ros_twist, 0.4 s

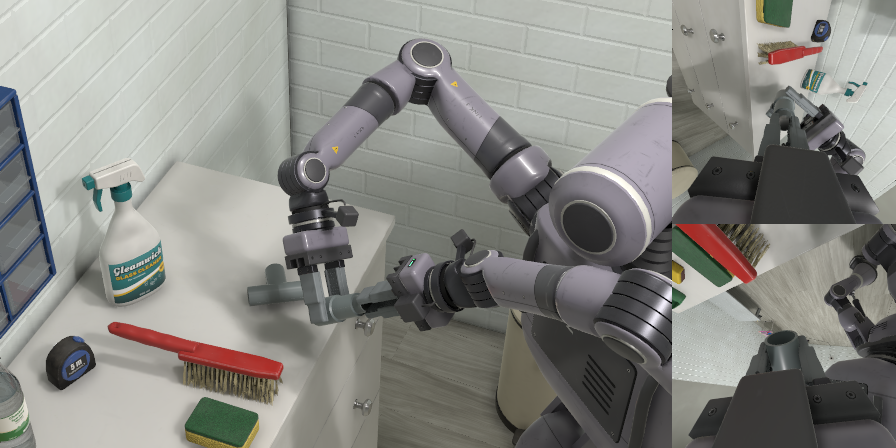R 406 -253 145, 10 70 -71, -87 -29 -41, 39. L 364 -199 197, 49 -64 -59, 36 -47 81, 15. Camera 869 820 1325, -31 -69 -65, -92 40 0

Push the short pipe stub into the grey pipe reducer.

right_twist: {linear: {x: 0.019, y: -0.025, z: -0.023}, angular: {x: 0.00, y: 0.00, z: 0.00}}
right_gripper: {position: 0.029}
left_twist: {linear: {x: -0.021, y: 0.023, z: 0.021}, angular: {x: 0.00, y: 0.00, z: 0.00}}
left_gripper: {position: 0.015}
